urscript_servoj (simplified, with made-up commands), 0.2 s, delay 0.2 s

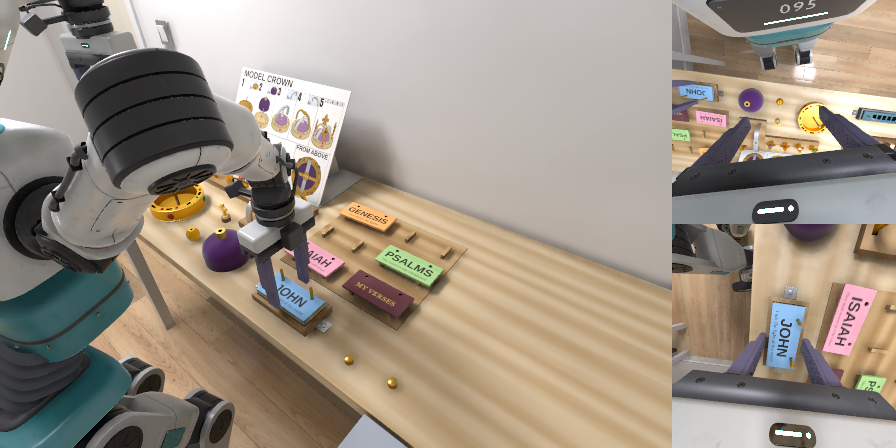R joints 15 130 -32 140 110 -55 132, 245 -392 46, -1 0 -100, 96 -27 0, 66. L joints 133 6 -85 88 -47 98 -92, 303 -41 297, 0 0 -100, 0 100 0, 128. Torso joints 303. Base. Camera -169 -718 580, 71 37 -60, 42 -90 -6
right: servoj([0.2669, 2.2753, -0.5582, 2.4389, 1.9189, -0.9534, 2.3038])
right: rq_move(123)
left: servoj([2.3244, 0.1044, -1.4922, 1.5418, -0.8177, 1.7179, -1.6125])
left: rq_move(0)
set_torso([0.303])
set_base([0.000, 0.000, 0.0000])

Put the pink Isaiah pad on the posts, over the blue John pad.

right: servoj([0.0942, 2.2454, -0.2724, 2.2889, 2.0328, -1.0525, 2.3309])
left: servoj([2.3237, 0.1046, -1.4927, 1.5440, -0.8184, 1.7161, -1.6116])
set_base([0.000, 0.000, -0.0001])
